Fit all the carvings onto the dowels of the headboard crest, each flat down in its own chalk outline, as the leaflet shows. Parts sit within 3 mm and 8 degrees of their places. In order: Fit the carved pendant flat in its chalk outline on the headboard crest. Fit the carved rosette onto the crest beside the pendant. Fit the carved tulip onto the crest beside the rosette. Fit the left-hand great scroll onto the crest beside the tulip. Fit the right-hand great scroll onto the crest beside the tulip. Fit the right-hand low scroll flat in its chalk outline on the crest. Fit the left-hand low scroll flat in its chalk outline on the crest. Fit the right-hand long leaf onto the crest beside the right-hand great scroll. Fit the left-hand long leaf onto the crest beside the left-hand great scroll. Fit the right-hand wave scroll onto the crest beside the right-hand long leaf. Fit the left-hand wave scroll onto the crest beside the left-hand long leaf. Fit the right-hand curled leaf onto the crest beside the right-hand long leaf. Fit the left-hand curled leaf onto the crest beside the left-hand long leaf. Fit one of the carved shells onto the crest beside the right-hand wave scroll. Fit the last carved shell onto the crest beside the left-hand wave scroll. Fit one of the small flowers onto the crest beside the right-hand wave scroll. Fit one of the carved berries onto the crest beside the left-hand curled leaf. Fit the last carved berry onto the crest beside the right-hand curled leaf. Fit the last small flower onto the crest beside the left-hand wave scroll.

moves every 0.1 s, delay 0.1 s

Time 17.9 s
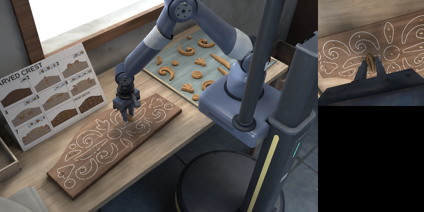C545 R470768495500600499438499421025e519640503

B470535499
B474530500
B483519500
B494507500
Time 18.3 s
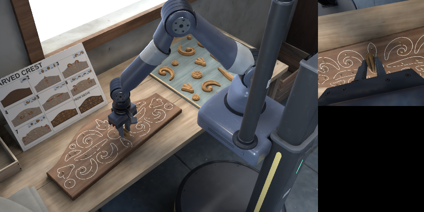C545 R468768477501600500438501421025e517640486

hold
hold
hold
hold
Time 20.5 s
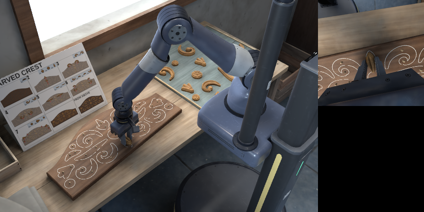C545 R470776475501600500439500420025e514645484

R500504500
R501504500
R502504501
R501503500
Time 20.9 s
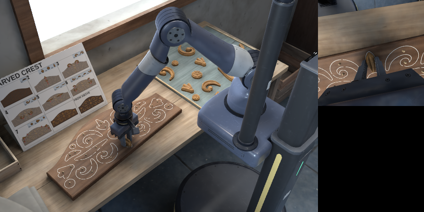C545 R470778475501600500439500420025e513647483

hold
hold
hold
R501500501500500501510
R501500501500500501504
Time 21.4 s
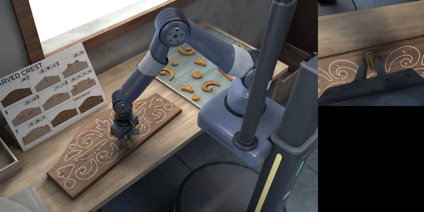C545 R470779475501600500439500420025e512647483

hold
R501499500
hold
hold
R501494500
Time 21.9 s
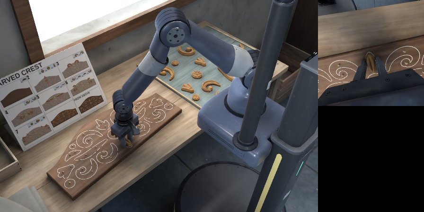C545 R470779475500600500439500420029e512647483

R501488500
R501481501
R503478504500501500535
R511480515500503500500
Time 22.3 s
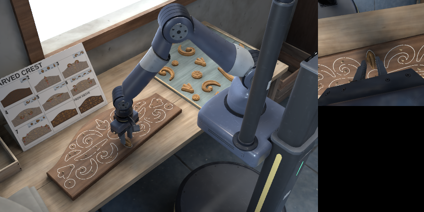C545 R470772475500600500439500421029e516642484

R520486528500506500500
R530492541500509500500
R536497549500511500500
R538499554500512500500
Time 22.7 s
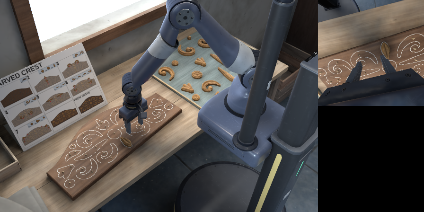C545 R482768492500600500429500429064e522634494

R538500554500512499500
R540500554501512499500
R540500554501512500500
R540500554500512500500
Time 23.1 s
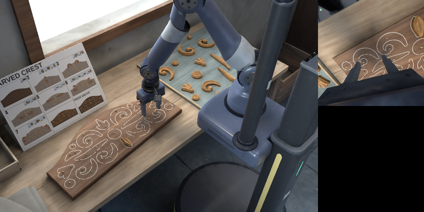C545 R498768516500600500418500443064e528630510

R539499555500512500500
R539499555501511500500
R539500555501511499500
R539500554501512499500
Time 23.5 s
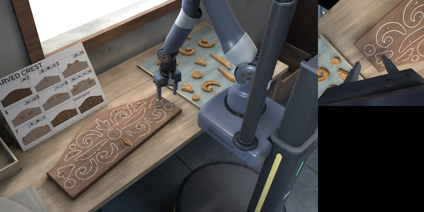C545 R514768539500600499409500458064e536628527

R539500554501512500500
R538499554501512500500
R539500556500512499500
R540502556500512499500
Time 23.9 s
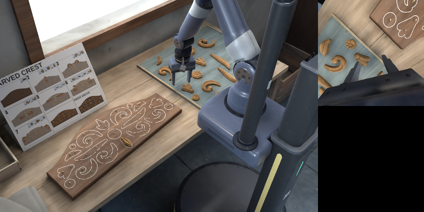C545 R531768563500600499403500476064e549629543

R538504553501511500500
R535508549501510500500
R529510542501509499500
R519509529501506499500
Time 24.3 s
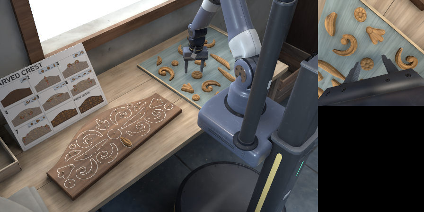C545 R545771584500600500400500492064e559634556

R510506515501503500500
R504502505
hold
hold
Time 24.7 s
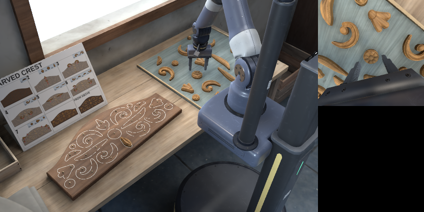C545 R548772588500600500400500494064e561635558

hold
hold
R499500499
hold
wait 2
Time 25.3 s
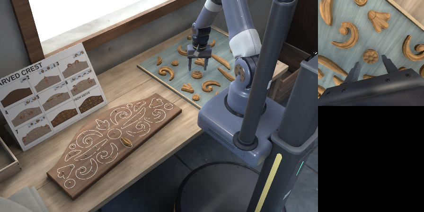C545 R547773588500600500400500494064e561635558

R501510500
R501519500
R501520501
R501516500500501500500
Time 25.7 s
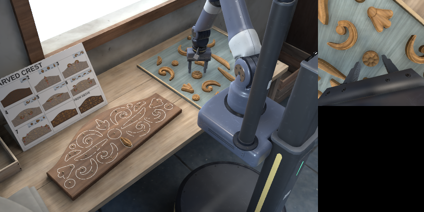C545 R548779588500600500400500494064e559640562

R501511499
R501507499500500500500
hold
R500500500
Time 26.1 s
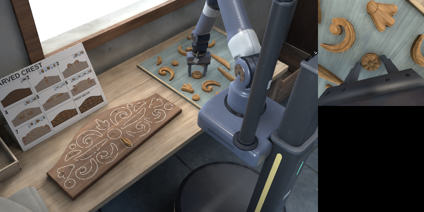C545 R548783588500600500400500495064e558643564

R500499500500500500460
R500499500500500500460
R500499500500500500460
R500500500500500500460
